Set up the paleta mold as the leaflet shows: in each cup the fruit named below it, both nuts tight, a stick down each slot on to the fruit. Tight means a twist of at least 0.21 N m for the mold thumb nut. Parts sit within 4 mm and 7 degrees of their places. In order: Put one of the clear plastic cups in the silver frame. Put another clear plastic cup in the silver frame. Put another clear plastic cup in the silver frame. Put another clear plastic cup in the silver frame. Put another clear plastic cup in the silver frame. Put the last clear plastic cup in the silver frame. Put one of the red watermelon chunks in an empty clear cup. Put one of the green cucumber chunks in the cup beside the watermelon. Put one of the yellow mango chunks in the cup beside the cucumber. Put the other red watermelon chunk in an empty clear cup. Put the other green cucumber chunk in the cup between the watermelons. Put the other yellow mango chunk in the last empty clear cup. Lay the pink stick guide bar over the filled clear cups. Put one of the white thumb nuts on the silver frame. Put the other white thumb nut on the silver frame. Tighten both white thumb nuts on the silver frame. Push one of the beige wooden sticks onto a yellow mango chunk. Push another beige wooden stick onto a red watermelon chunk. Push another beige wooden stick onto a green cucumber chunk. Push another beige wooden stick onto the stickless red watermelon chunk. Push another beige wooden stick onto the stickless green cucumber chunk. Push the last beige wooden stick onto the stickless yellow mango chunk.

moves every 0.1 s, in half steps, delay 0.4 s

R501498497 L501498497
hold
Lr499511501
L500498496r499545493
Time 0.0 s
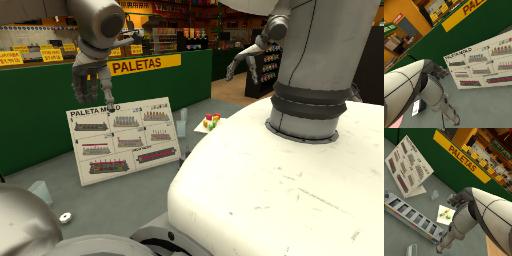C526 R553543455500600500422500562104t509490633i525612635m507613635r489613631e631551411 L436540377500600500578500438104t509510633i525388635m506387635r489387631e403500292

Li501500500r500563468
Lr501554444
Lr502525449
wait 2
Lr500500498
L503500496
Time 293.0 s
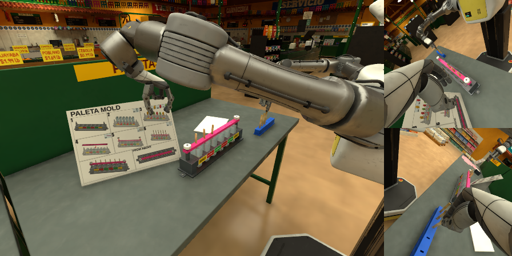C526 R609596509500600500433500426000t517540634i519553635m507547575r489543566e709539514 L470559411500600500414500449041t514478634i525421636m507420635r489457571e500506334

R447474417t502513496m500500497r500501498e448514517
R444476416497500504500e438512523
R441476418t502513496m500501498r500501499
R436476423496500502500
R433476429497500504500
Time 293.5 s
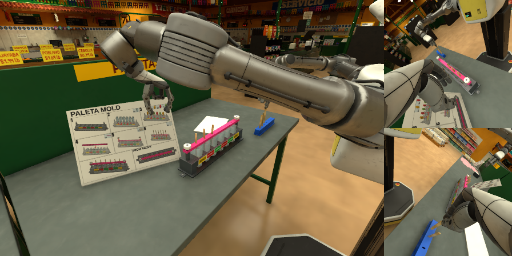C526 R600587495499600499433499426000t517540635i518553635m507547570r489545562e702539516 L470559411500600500414500449041t514478634i525421636m507420635r489457571e500506334

R428476433497500504500
R424476438497500504500
R417476446497500504500
R413476452497500504500
R409476463497500504500
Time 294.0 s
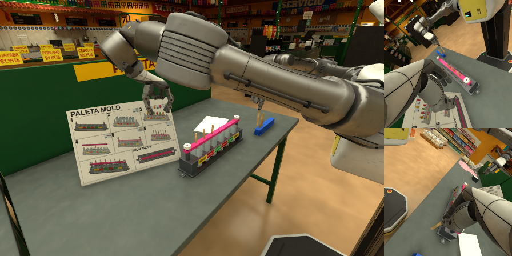C526 R583581474498600498433497426000t517540635i518553635m507548568r489546561e681543521 L469559411500600500414500449041t514478634i525421636m507420635r489457571e500506334

R407478471
R405478476498500505500t502514496i501494498r500501499
R408480477
R419486481e424492474
R432496485499502503500
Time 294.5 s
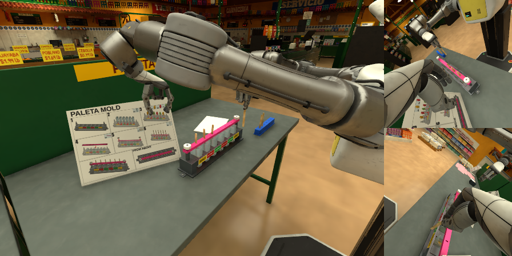C526 R559575460497600495433494426000t517540635i518553635m507548568r489546561e652546520 L469559411500600500414500449041t514478634i525421636m507420635r489457571e500506334

R455504491
R476510497
R492508502
hold
R503498501499500503500
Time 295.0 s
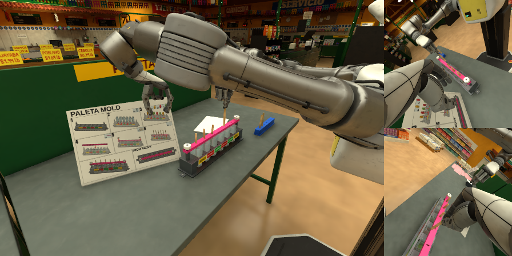C526 R535571454496600494433493426000t517541635i518554635m507548568r489547560e629544514 L469559411500600500414500449041t514478634i525421636m507420635r489457571e500506334

hold
R503500501501502502500
R502500504500508500500
R502500504499514498500
R500502504498518501500
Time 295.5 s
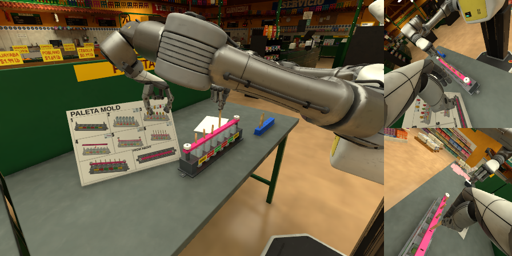C526 R532573453495600494433492426000t517541635i518554635m507548568r489547560e627545512 L469559411500600500414500449041t514478634i525421636m507420635r489457571e500506334

R499502503498516501500
R501506502500510500500
R503510501
R504512500
R503510501
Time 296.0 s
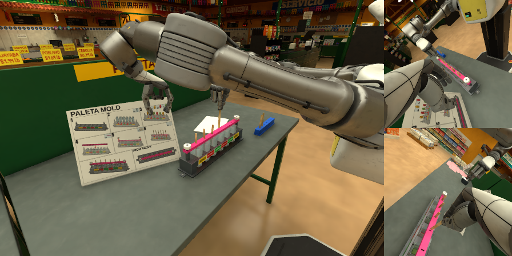C526 R531573454494600494427491433000t517541635i518554635m507548568r489547560e628545513 L469559411500600500414500449041t514478634i525421636m507420635r489457571e500506334

R503508501
hold
R504500498
Rt502513495
hold
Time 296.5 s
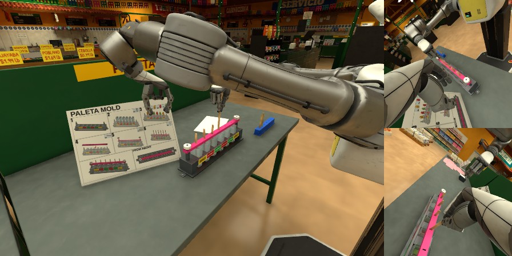C526 R531576454494600494424491436000t517541635i518554635m507548568r489547560e629547513 L469559411500600500414500449041t514478634i525421636m507420635r489457571e500506334

R503498501
hold
hold
R505498502
hold
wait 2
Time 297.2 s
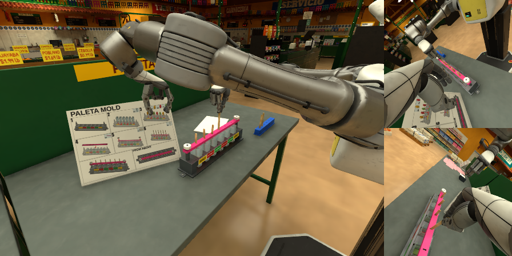C526 R531577454494600494424491436000t517541634i518554635m507548568r489547560e629548513 L469559411500600500414500449041t514478634i525421636m507420635r489457571e500506334

R504508498502500499500
R504520498
R503534496504500500500
R503544496505500502500
R503546496
R502544499
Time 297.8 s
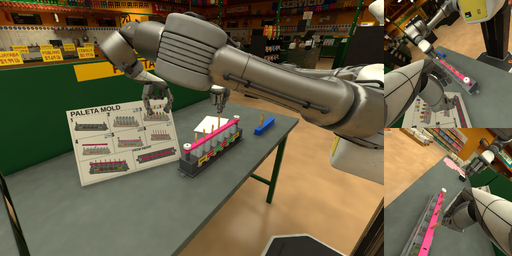C526 R531577455494600494424492436000t517541634i518554635m507548568r489547560e629548513 L469559411500600500414500449041t514478634i525421636m507420635r489457571e500506334

R503534501
R503522501
R504512500
R504506500
R504504498
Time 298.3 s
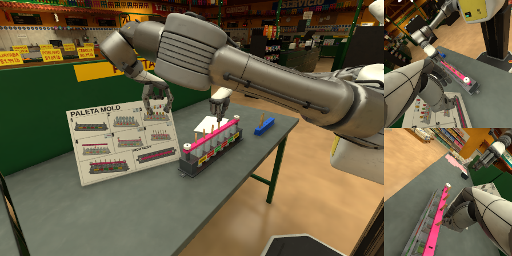C526 R531589454494600497424493436000t517541634i518554635m507548568r489547560e629554512 L469559411500600500414500449041t514478634i525421636m507420635r489457571e500506334

R505502497
R507502496
hold
hold
R504502500
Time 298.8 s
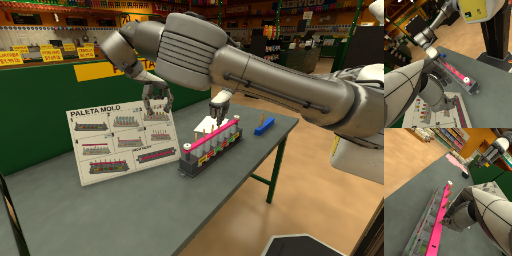C526 R531592454494600497424493436000t517541634i518554635m507548568r489547560e630557512 L469559411500600500414500449041t514478634i525421636m507420635r489457571e500506334

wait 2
Rt501507498i501496499
R504500500t500499500i500501500
hold
Rt500499500
Ri499502501
R504498500t500500499
Rt500497499i499508501m500500501r500500501
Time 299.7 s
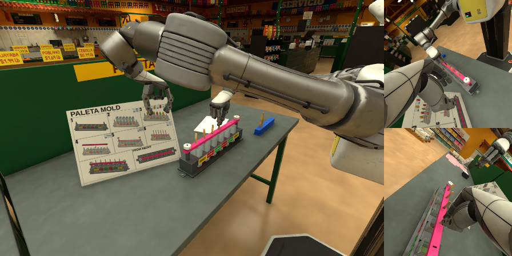C526 R531592454494600497424493436000t517541634i518555636m507548568r489547560e630557512 L469559411500600500414500449041t514478634i525421636m507420635r489457571e500506334

R503494501t499492500i498516501m500499506r500498505
R502482499t498489500i498516500m500500505
R503466501i499509499m500499504r500499506e497472504
R512454505t500496500i500502499m500500502r500499506e504466507
R522448513t500500501m500500502r500499505
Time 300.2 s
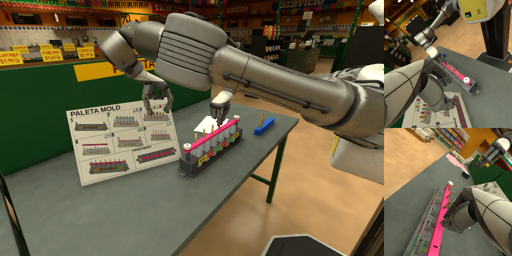C526 R532592453494600497424493436000t517538634i518557636m507548568r489547560e630557512 L469559411500600500414500449041t514478634i525421636m507420635r489457571e500506334

R546460533500498500500t500502500m500500502r500499504
R571480551502496499500t501503500m500500502
R583498561501496497500m500500502
R586508564501496497500m500500502
R586512564501496497500t500501500m500500502
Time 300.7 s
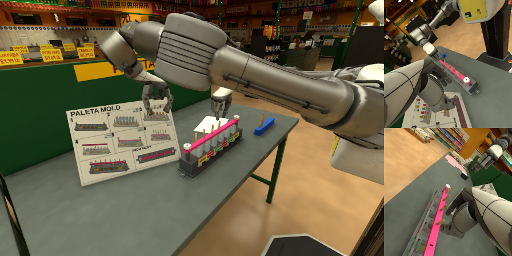C526 R533583455494600497424493436015t515528634i517570635m507547574r489544569e632550514 L469559411500600500414500449041t514478634i525421636m507420635r489457571e500506334

R586512564501496497500m500500502
R586512564500496496500m500500502
R586514564500494496500m500500502
R586514564
R586512564501496497500e584480493
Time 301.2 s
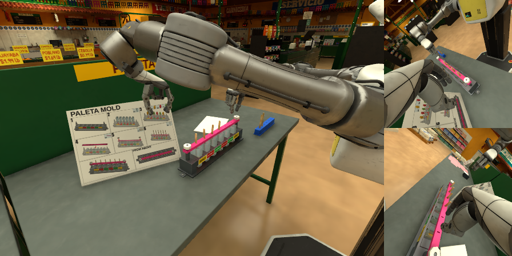C526 R554582471494600498426494433012t515531634i517570635m507547577r489544571e655548521 L469559411500600500414500449041t514478634i525421636m507420635r489457571e500506334

R586512564503496496500e585476491
R586514564501496497500e578478485
R586514564500496496500
R584512565500496496500
R586514564501494497500
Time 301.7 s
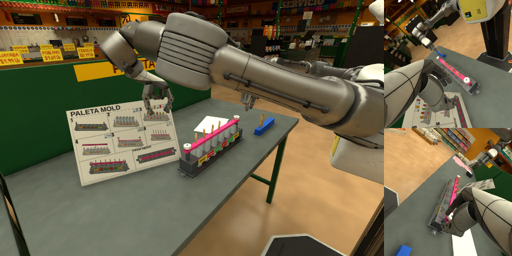C526 R578586488496600498428496430011t515531634i517570635m507547580r489544571e682545521 L469559411500600500414500449041t514478634i525421636m507420635r489457571e500505334

R584516563501496497500
R575518554503496496500
R560520543
R540520529501498497500
R523520515
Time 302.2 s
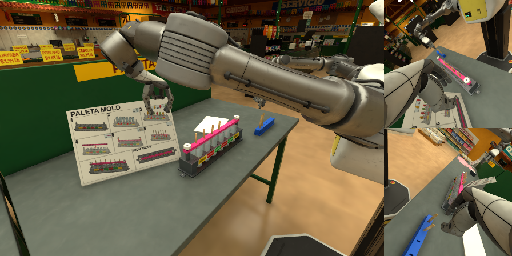C526 R601590506497600499431497427011t515531634i517570635m507547580r489544571e704538516 L469559411500600500414500449041t514478634i525421636m507420635r489457571e500506334

R510512506
hold
hold
hold
hold
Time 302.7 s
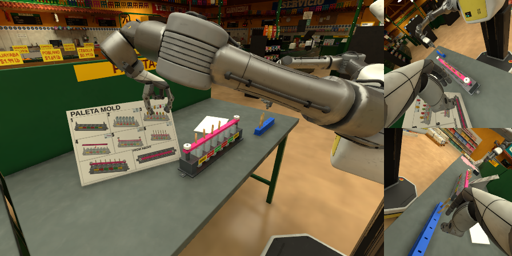C526 R615595516499600500433499426011t515531634i517570635m507547580r489544571e712535512 L470559411500600500414500449041t514478634i525421636m507420635r489457571e500506334

hold
R498500496
hold
R500498496
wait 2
R509492504
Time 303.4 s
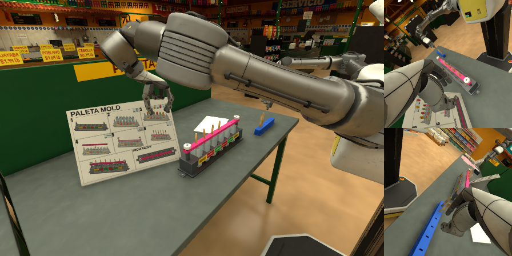C526 R615596517499600500433499426011t515531634i517570635m507547580r489544571e712535512 L470559411500600500414500449041t514478634i525421636m507420635r489457571e500506334

R516488514
R522488522499500498500
R526490525
R521498519e500494500
R513506509502500499500e498498501
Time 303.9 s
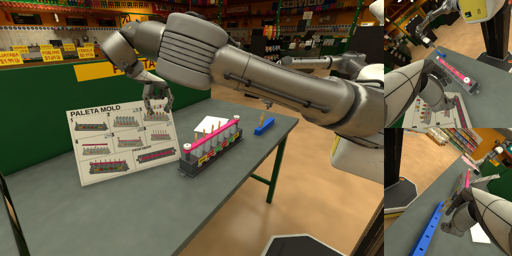C526 R616595517499600500433499426011t515531634i517570635m507547580r489544571e712535512 L469559411500600500414500449041t514478634i525421636m507420635r489457571e500506334

R505506502e495502503
hold
hold
hold
hold
